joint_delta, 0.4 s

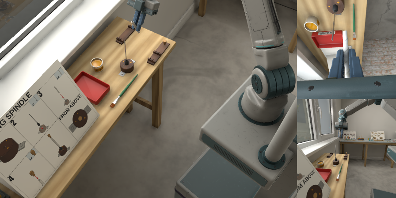R joints 30 41 40 89 7 59 -100, 605 80 243, -6 51 -86, -99 -16 -3, 9. Torso joints 516. Base. Camera -137 807 1276, 38 -41 -83, -74 -68 -1

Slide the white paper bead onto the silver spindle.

R522618556416583556454498 B500500500
